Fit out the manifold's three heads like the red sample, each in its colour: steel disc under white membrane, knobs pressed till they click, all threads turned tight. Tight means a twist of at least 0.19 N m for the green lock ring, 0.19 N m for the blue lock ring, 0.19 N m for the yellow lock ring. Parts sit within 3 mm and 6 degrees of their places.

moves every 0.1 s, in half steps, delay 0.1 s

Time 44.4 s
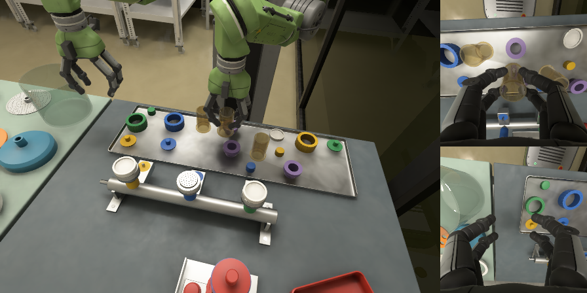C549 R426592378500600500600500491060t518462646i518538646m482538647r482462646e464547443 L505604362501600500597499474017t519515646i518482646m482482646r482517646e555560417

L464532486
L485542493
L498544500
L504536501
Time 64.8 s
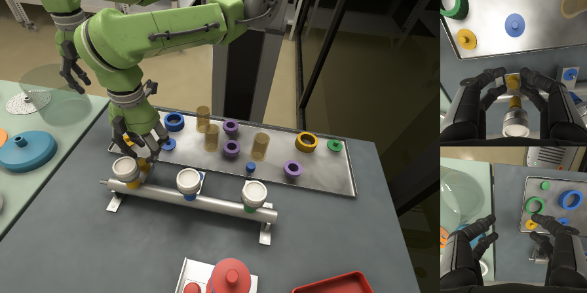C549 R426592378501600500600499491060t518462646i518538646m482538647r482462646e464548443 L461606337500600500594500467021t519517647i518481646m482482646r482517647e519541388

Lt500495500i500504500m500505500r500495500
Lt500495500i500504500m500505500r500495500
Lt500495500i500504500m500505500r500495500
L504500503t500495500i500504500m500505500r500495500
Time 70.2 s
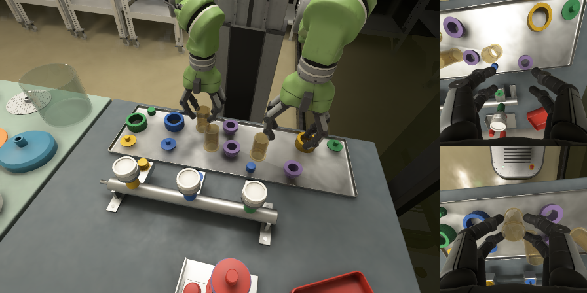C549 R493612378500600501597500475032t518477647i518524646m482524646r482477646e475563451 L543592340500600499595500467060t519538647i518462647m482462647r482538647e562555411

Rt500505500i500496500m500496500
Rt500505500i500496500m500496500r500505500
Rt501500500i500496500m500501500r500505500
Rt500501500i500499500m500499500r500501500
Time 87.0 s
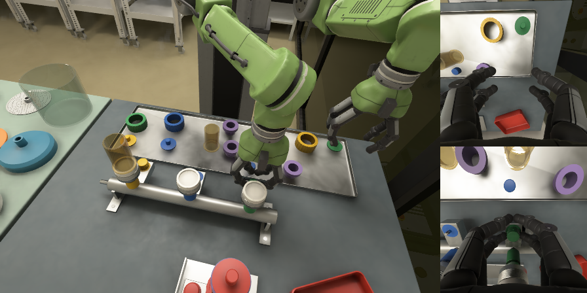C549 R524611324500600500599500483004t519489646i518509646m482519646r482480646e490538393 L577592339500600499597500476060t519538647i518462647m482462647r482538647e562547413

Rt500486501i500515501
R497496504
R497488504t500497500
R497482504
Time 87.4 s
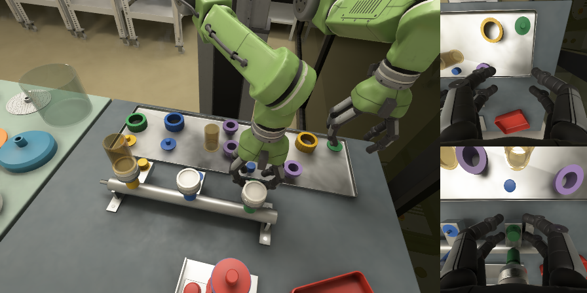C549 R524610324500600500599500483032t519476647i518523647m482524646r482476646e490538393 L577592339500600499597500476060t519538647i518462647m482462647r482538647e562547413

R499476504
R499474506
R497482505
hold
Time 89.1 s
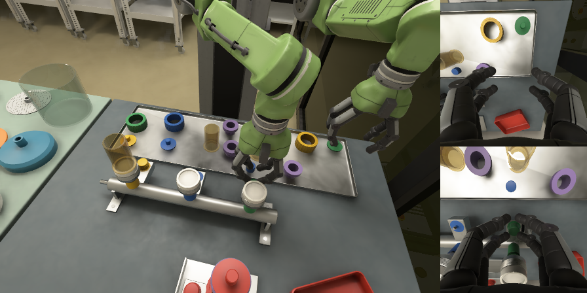C549 R524606324500600500599500484002t519490647i518508647m482512647r482486646e490538393 L577592339500600499597500476060t519538647i518462647m482462647r482538647e562547413

R497514504t500505500m500495500r500504500
R499520504t500504500m500495500r500504500
R497528505m500496500r500500501
R497540505t500503499i500494498m500498500r500504499
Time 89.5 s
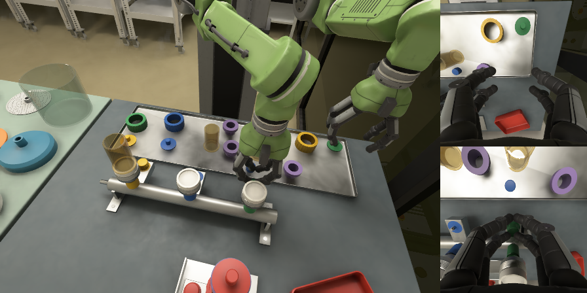C549 R525607324500600499599500484000t519493647i518507648m482506646r482486647e490538393 L577592339500600499597500476060t519538647i518462647m482462647r482538647e562546413

R495548505t500504498i500492497m500497499r500507498
R493546507i500492496
R491542506
R491526506t500504498m500499501
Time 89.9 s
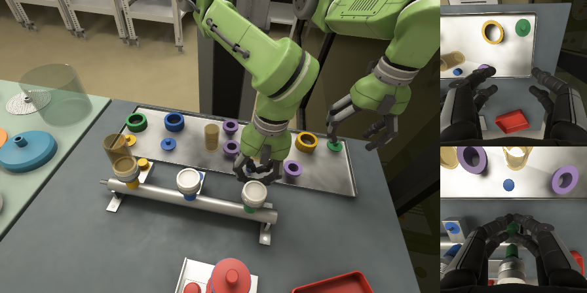C549 R525608324500600497599500483000t519493647i518505647m482505643r482483646e491537393 L577591340500600499597500476060t519538647i518462647m482462647r482538647e562547413

R491508506i500493497
R493494505i500494497
R497484505t500503498r500507498
R499482506
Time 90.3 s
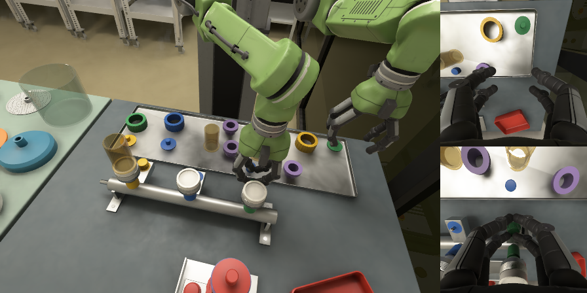C549 R524608324499600500599501484000t519493647i518506647m482504645r482487647e490538393 L577592338500600500597500476060t519538647i518462647m482462647r482538647e562547413

hold
hold
hold
R498488502t500503499i500496498 L489502504t500497500i500503500m500503500r500497500
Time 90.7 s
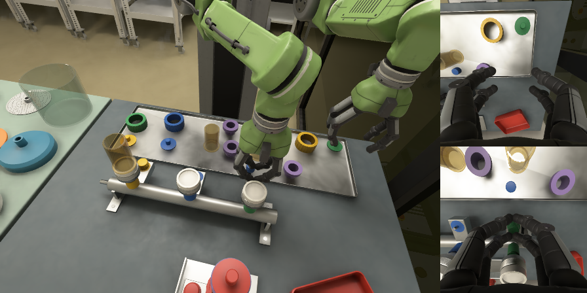C549 R524606325500600500599500484000t519493647i518505647m482505645r482491645e490538393 L577592339500600499597500476060t519538647i518462647m482462647r482538647e562547413

R496476501t500494500i500505500m500508501r500495501 L478506508t500495500i500508500m500505500r500495500
R484470507t500479501i500522501m500522502r500481502 L458510514500498500500t500495500i500510500m500505500r500495500e489504516
R468472516t500470500i500532500m500531502r500473501 L443510521t500494500i500505500m500505500r500495500
R443476529t500474500i500529500m500527501r500476501 L431512527500496500500t500494500i500505500m500505500r500495500
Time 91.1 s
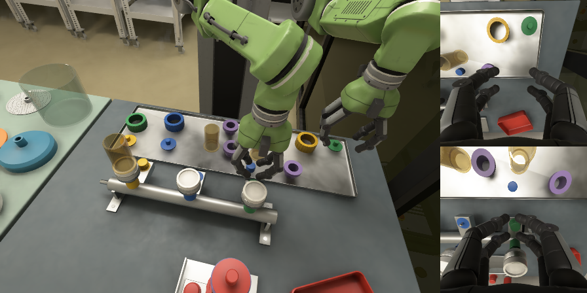C549 R523601325500600500599500484019t519481647i518515647m482516646r482481647e489538394 L571593340500600499597500477048t519533647i518469647m482466647r482534647e561547415

R418480540t500486499 L425514527m500505500r500495500
R401480545 L423514527500496500500t500496499i500507499m500505499r500495499
R394484548 L425516525t500499500i500501500m500502500r500498500
R394486550 L425516525500496502500m500501500r500499500
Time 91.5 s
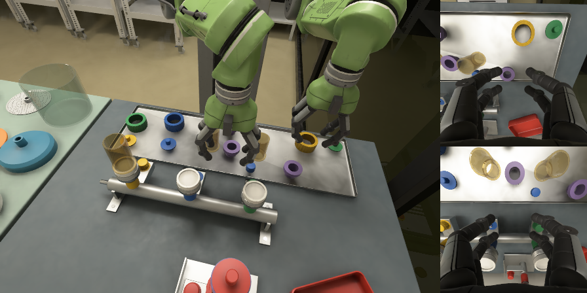C549 R505597332500600500599499484061t519461647i518539647m482538647r482463647e480545403 L556596345501600499598499480038t519527647i518474646m482472646r482528646e557550421

R394488550t500501500i500499500 L426516524
R392488549 L425516525500498500500
R392490549 L430516524500498500500
R392492549 L438514522
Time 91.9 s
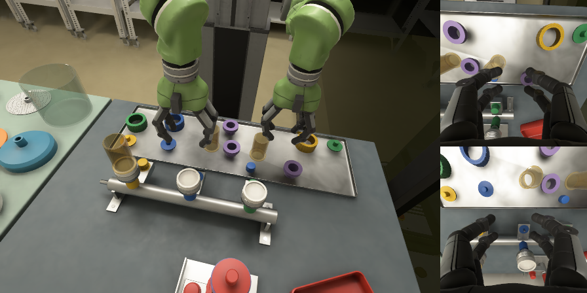C549 R483594342501600500599499484061t519462647i518538647m482538647r482462647e469550415 L541600350501600499598499481039t519528647i518473647m482472647r482528647e556553424

R392492549 L452512517500498502500
R392492549 L471508510
R394494548 L487506505
R401496545
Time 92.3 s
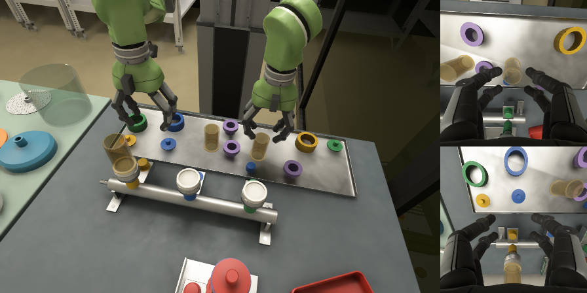C549 R461592352501600500599499484060t519462647i518538647m482538647r482462647e461551425 L532603353501600499598499483039t519528647i518473647m482472647r482528647e555555425

R408496540 L502502502
R430496531
R457496522
R481498512e496490507 Le500502500
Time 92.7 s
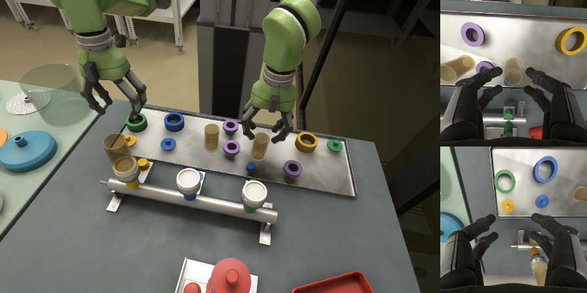C549 R444592359501600500599499484060t519462647i518538647m482538647r482462647e457550432 L532603353500600499598500483039t519528647i518473647m482472647r482528647e555555425

R493500505
hold
R502500500
hold
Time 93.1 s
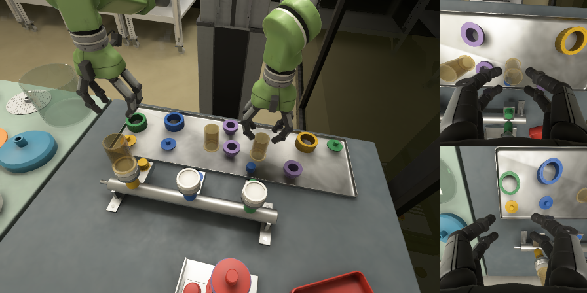C549 R443592360500600500599500484060t519462647i518538647m482538647r482462647e457549433 L532603353500600499598500483039t519528647i518473647m482472647r482528647e555555425

hold
R502498502
R504498501
hold
hold
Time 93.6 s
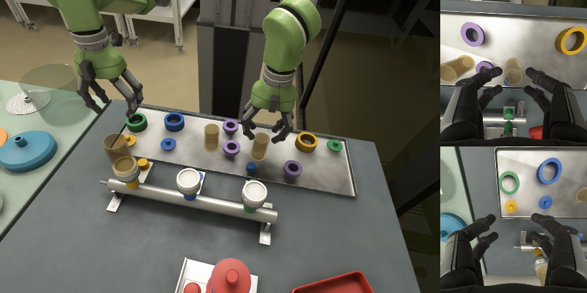C549 R443592359500600500599500484060t519462647i518538647m482538647r482462647e457549432 L532603353500600499598500483039t519528647i518473647m482472647r482528647e555555425

hold
L500530502t500494500i500505500m500505500r500495500
L498560502
L498558502t500494500i500505500m500505500r500495500
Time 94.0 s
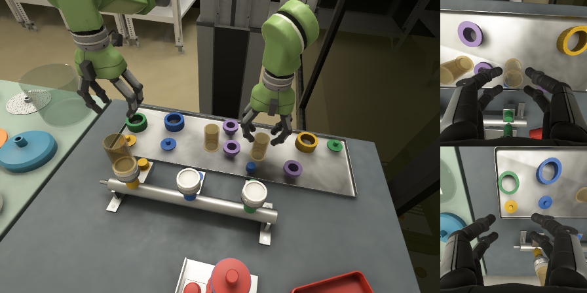C549 R443592359500600500599500484060t519462647i518538647m482538647r482462647e457549432 L532609353500600500598500482032t519523647i518476647m482475647r482525647e555558426

L500538500t500494500i500505500m500505500r500495500
L502518500t500494500i500505500m500505500r500495500
Lt500494500i500505500m500505500r500495500
Lt500499500i500505500m500502500r500495500
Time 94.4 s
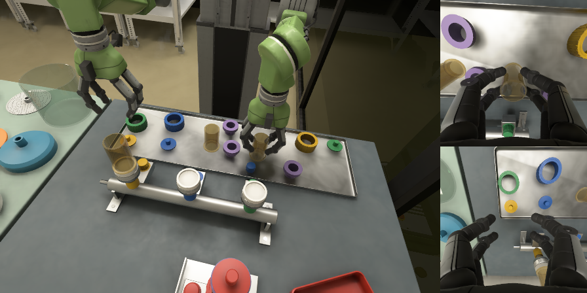C549 R443592359500600500599500484060t519462647i518538647m482538647r482462647e457549432 L532614352500600499598500482021t519518647i518480647m482479647r482520647e555559426

Li500501500m500500499r500495500
Lt500495498i500505498m500506498r500496498
L500496502t500490496i500511496m500512496r500490496
L500478502t500487496i500516494m500516495r500487495
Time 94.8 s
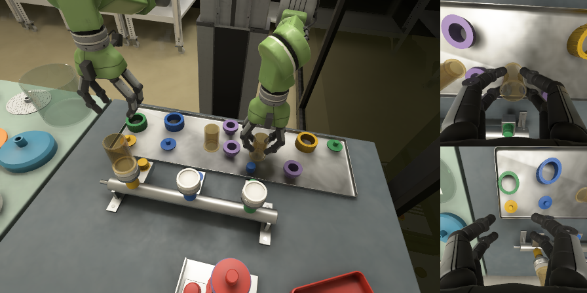C549 R443592359500600500599500484060t519462647i518538647m482538647r482462647e457549432 L532614352500600499598500483019t519516647i518481647m482480646r482518646e555559426

L500458500t499489496r500487495
L498440489r500487495
L495430476t499490496m500514495r500487495
L488424449i500515494m500515495
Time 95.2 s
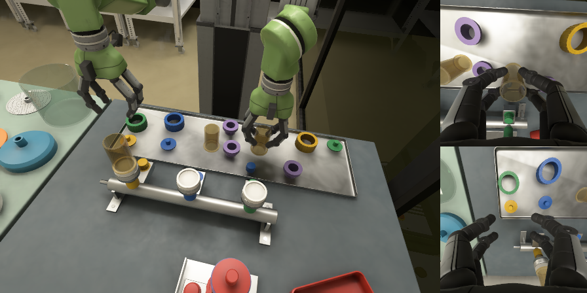C549 R443592359500600500599500484060t519462647i518538647m482538647r482462647e457549432 L531605351500600499598500483017t519515647i518482646m482482646r482517646e554557425

L481422425
L478424408i500516494r500486495
L477428401t500489496
L475436401m500516494
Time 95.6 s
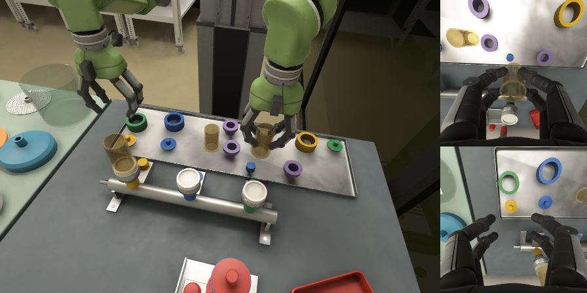C549 R443592359500600500599500484060t519462647i518538647m482538647r482462647e457549432 L528590335500600500598500483017t519515647i518483646m482482646r482517646e550549409

L475446403t499489495r500485494
L478462410
L482474417
L486490438
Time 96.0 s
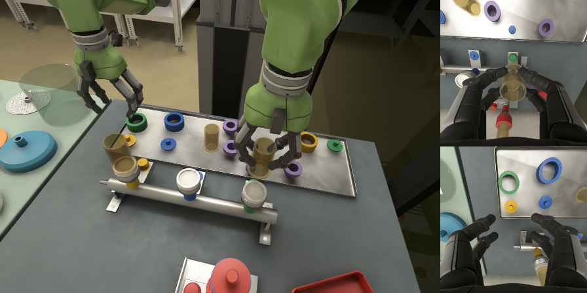C549 R443592359500600500599500484060t519462647i518538647m482538647r482462647e457549433 L523580314501600500598500482016t519515646i518483646m482482646r482517646e544538388

L492502462
L497510485
L500510498
hold
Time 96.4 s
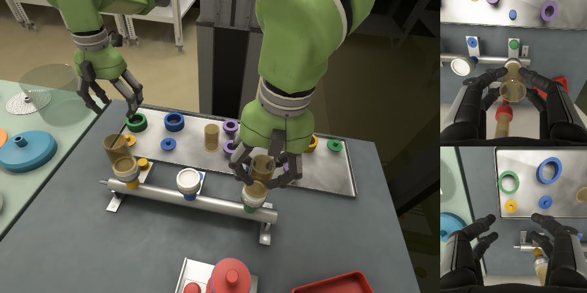C549 R443592359500600500599500484060t519462647i518538647m482538647r482462647e457549433 L521581306500600500598500483016t519515646i518483646m482482646r482517646e542535380

hold
hold
hold
L502506502
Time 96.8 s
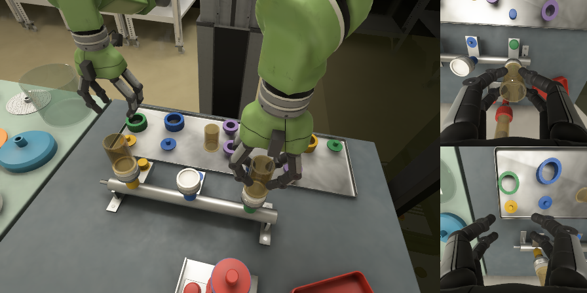C549 R443592359500600500599500484060t519462647i518538647m482538647r482462647e457549433 L521581307500600499598500483016t519515646i518483646m482482646r482517646e542535380

L502512502
L502514502
L502512502
hold
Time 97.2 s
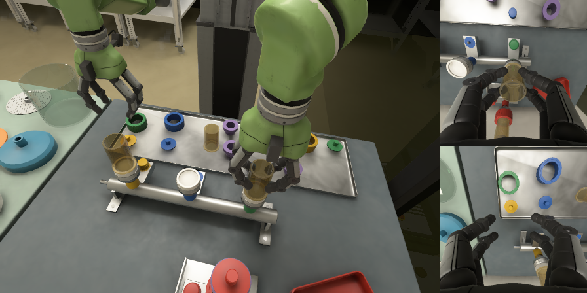C549 R443592359500600500599500484060t519462647i518538647m482538647r482462647e457549433 L521584307500600499598500482016t519515646i518483646m482482646r482517646e542536380

hold
Lt500492497i500513495m500512496r500489496
Lt500497499i500504499m500504499r500496499
Lt500501500i500499500m500499500r500501500
Lt500501500r500501500
Lt500502500i500498500m500498500r500502500
L500498502t500502500i500498500m500498500r500502500
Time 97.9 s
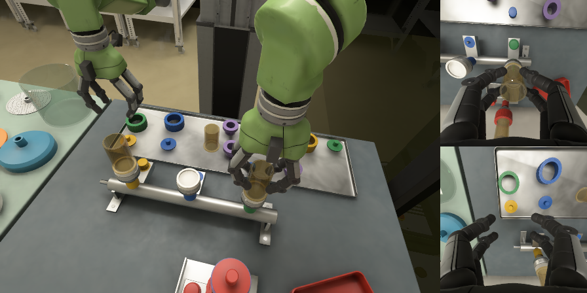C549 R443592359500600500599500484060t519462647i518538647m482538647r482462647e457549433 L521584307500600499598500483020t519517647i518481646m482480646r482519646e542536380

L500486502t499507500i500494500m500494500r500506500
L502470502t499514500i500488500m500487500r500513500
L502452502t499512500i500491500m500490500r500510500
L501444504t500506500m500495500r500506500
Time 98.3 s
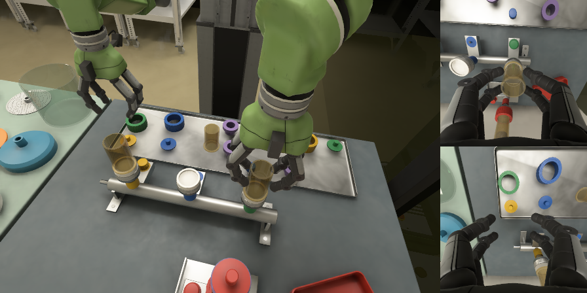C549 R443592359500600500599500484060t519462647i518538647m482538647r482462647e457549433 L521579306500600499598500483042t518529647i518472647m482470646r482529646e542534380

L501444506
L500452510500496500500m500501500
L501470525502486500500
L503490544502474500500
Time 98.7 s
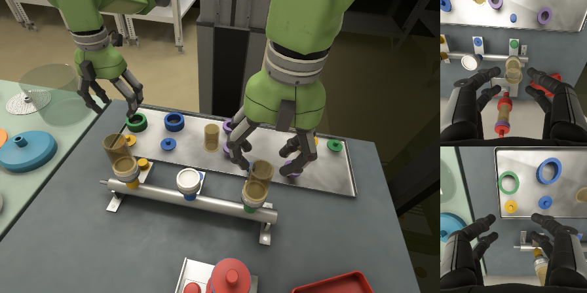C549 R443592359500600500599500484060t519462647i518538647m482538647r482462647e457549433 L521570308500600499599500485044t519530647i518470647m482469646r482530646e542530379

Re498502498 L507516567500462500500e511518557
Re499504496 L508538581500454500500e516530573
L507562587500450500500
L507582587502450500500
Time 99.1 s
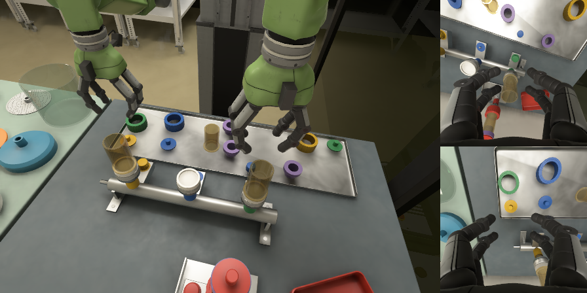C549 R443592360500600500599500484060t519462647i518538647m482538647r482462647e457550433 L522577324500600499598500518044t519530647i518470647m482470646r482530646e545537395

L507592585502450500500
L505598583502452500500
L504592572502458500500
L505576556500466498500
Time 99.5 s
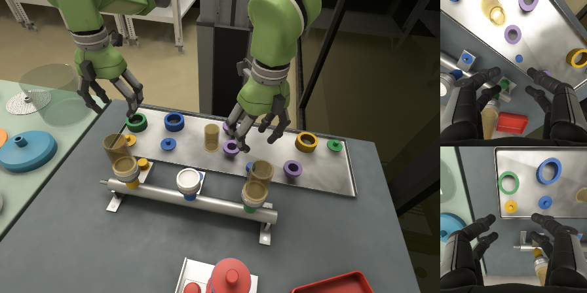C549 R443592359500600500599500484060t519462647i518538647m482538647r482462647e457550432 L523594339500600499589500546044t519530647i518470647m482470646r482530646e548549407

L505548536500480498500
L503524517500492500500
L501508506
L500502502
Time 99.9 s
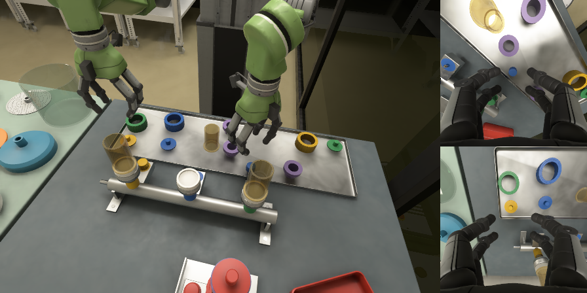C549 R443592359500600500599500484060t519462647i518538647m482538647r482462647e457550432 L523603345501600499582500557044t519530647i518470647m482470646r482530646e550557416

hold
hold
L502530502t500497500i500503500m500503500r500498500
L500562502t500495500i500505500m500505500r500495500
